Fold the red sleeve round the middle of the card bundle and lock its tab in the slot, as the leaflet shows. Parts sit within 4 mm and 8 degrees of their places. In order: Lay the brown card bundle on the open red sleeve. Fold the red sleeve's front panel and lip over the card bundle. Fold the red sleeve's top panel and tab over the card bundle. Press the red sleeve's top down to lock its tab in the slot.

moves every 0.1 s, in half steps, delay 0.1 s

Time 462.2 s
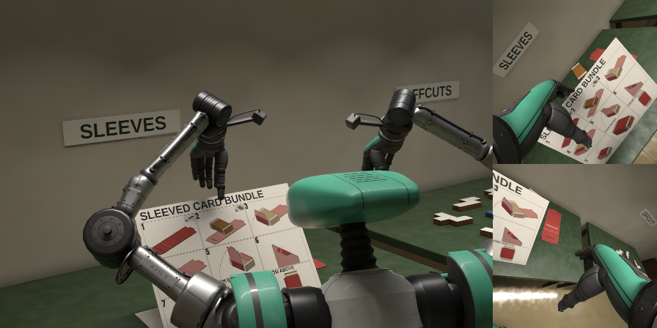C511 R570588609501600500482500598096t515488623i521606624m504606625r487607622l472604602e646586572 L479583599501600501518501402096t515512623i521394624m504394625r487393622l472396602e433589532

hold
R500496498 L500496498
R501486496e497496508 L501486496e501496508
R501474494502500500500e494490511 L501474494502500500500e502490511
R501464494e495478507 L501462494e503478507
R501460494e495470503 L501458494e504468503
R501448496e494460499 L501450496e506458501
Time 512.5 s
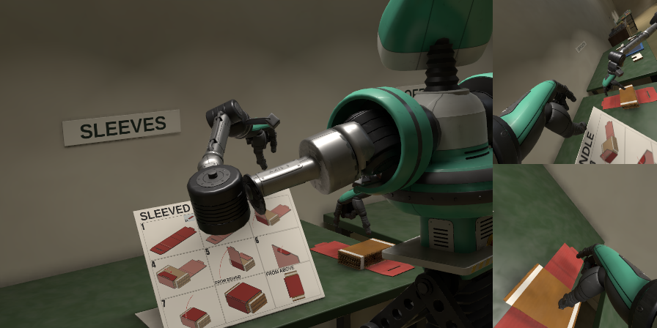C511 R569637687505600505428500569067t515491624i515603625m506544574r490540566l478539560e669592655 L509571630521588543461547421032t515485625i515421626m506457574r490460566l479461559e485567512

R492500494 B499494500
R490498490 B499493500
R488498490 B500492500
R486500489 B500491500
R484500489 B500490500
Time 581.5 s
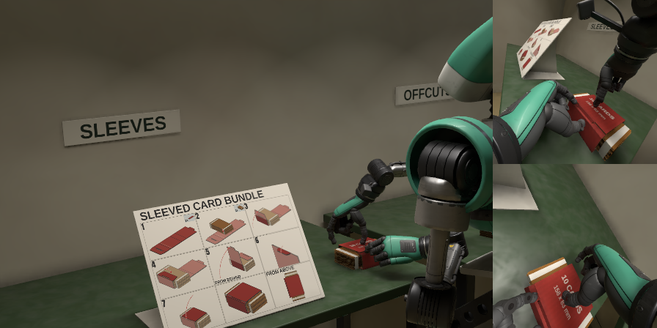C511 R565646682508600498408508539046t515505622i515589623m506544574r490540566l478539559e666595698 L581648664457549575590527534023t515480624i515428626m506456574r490460566l479461559e590640561

hold
R499502502
hold
R500502500
R501502498t499500500 L503514500i499511497
R502504497 L504514498
R504504495t498500500 Li499510497e497500500
R502506497t498500500 L506514499
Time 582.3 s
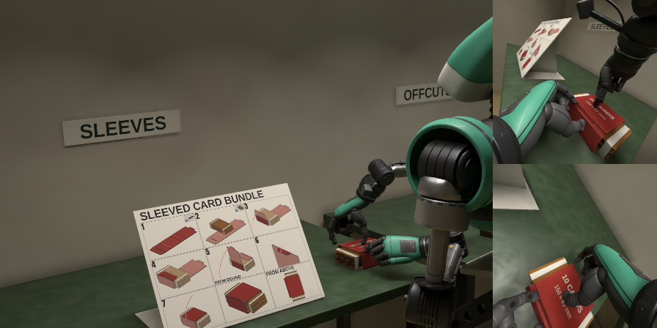C511 R566646681508600498408508539046t514505622i515589623m506544574r490540566l478539559e667595698 L581648664457549575590527534023t515480624i515428625m506456574r490460566l479461559e590640561

hold
R502504501 Li498510498
hold
Rt499499500 Li498510499
L504514498
R500508500
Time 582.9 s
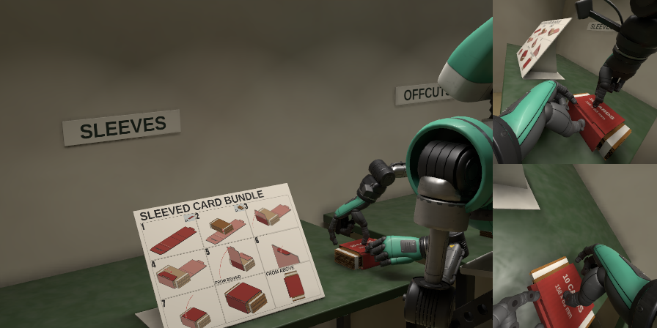C511 R566646681508600498408508539045t513506622i515589623m506544574r490540566l478539559e667595698 L582648664457550575590527533023t515480624i515427625m506456574r490460566l479461559e589640561

R501510498
R503516500t499500500
R503518500t499501500
R503522502t498502500
R503524502
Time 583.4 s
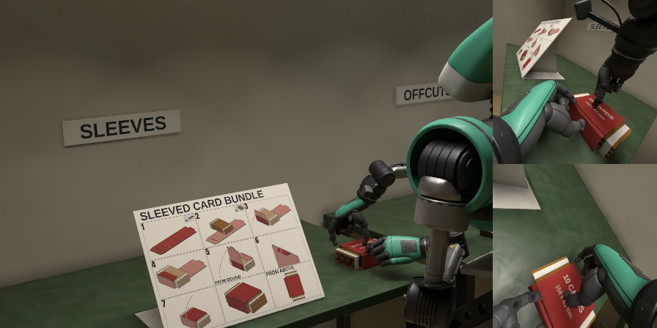C511 R566646680508600498408508539046t512505622i515589623m506544574r490540566l478539559e666596698 L582648664457549576590527533023t515480624i515427626m506456574r490460566l479461559e589640561

R502526504t499502500 Li498509498
R502522504t499502500 L503512500498498496500
R502514504t499503500 L503508500498496496500
R502508504 L504504498497490498500
R502504504t499503500 L507502498496484499500
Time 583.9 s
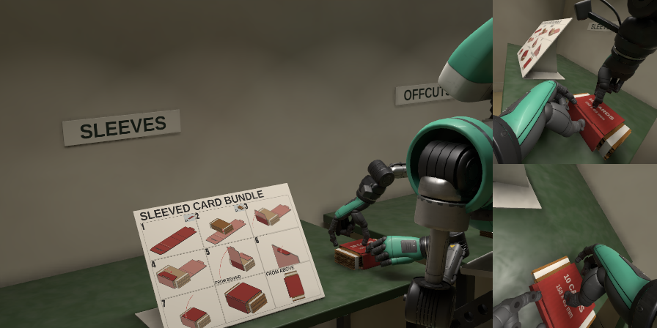C511 R566647680510600497409510539045t511506622i515589623m506544574r490540566l478539559e666596698 L582647664456549575590527534023t515480624i515428626m506456574r490460566l479461559e589640561

R502500504 L510500497496478502500
R500496503 L508496499496476505500
L506494499496482505500i499496500
R499496502500500503500t501499500 L503498500498490503500i500493501
Rt502497500 Li500493501
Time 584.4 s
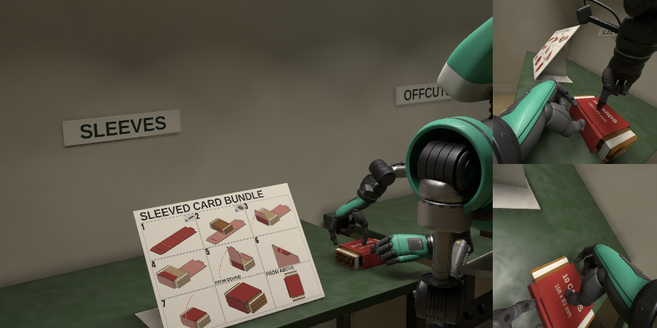C511 R567646681508600498409508539042t510509622i515589623m506544574r490540566l478539559e667596698 L583647663444550565583531547020t515480624i515433624m506456574r490460566l479461559e596640567

Rt502496500
Rt502497500
Rt503499500 Li500499500
hold
R500500497t502500500
hold
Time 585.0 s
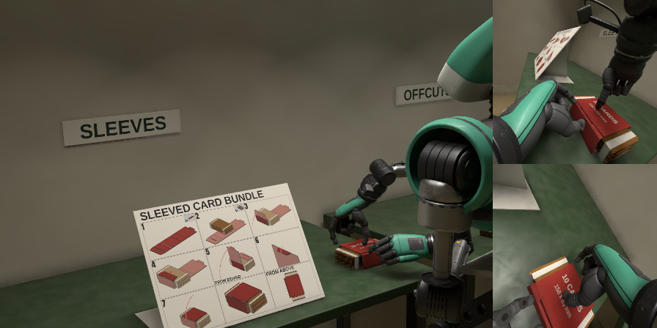C511 R566646681507600498408508540046t515505622i515589623m506544574r490540566l478539559e667596698 L583647663443550565582531548023t515480624i515427625m506456574r490460566l479461559e597640568

hold
hold
R504476501t499500500 L501482488
R509448502t500499502i500503503e506474512 L502462474t500503500i500496500
R523418510t502491503i500509503 L499440462t500509500i500491500e504502468
R541408516t502488502i500510502 L491428455t500514500i500486500e521502456
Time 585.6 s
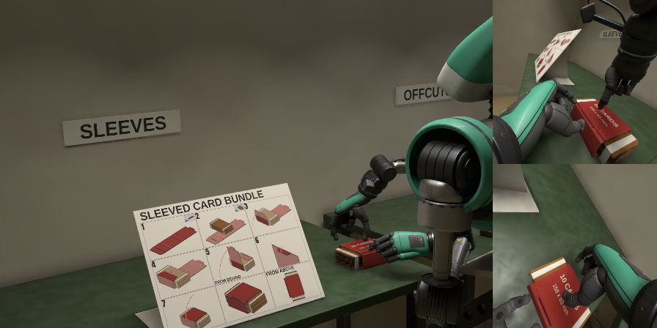C511 R567641681507600498408507540047t515505622i515590624m506544574r490540566l478539559e667593699 L583644661443550565582531548024t515480624i515427625m506456574r490460566l479461559e596640566

R560408526t500487500i500512498 L481422453t500517500i500483500e516500457
R571420532t499490499 L475424453t500518500i500482500e497500468
R565440530 L477436462t500517499i500483499
R550462524 L481454473t500514498i500487498
R529482512 L488474486
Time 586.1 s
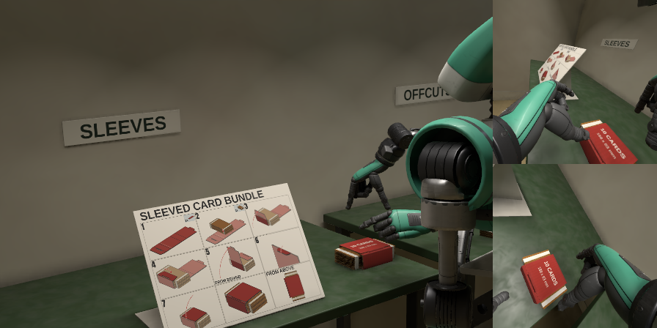C511 R581620687507600498409507540069t515488623i515601625m506544574r490540566l478539559e681584703 L579625650443550565582531547060t515504624i515401625m506456574r490460566l479461559e597640558

R511494506
hold
Lt500501500
hold
hold
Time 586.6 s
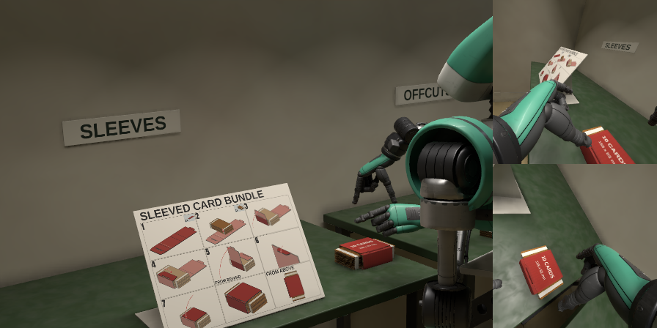C511 R584618688507600498409508540069t515488623i515601625m506544574r490540566l478539559e684583703 L578622648443550565582532548072t515512623i515394624m506456574r490460566l479461559e597640557

hold
hold
hold
hold
hold
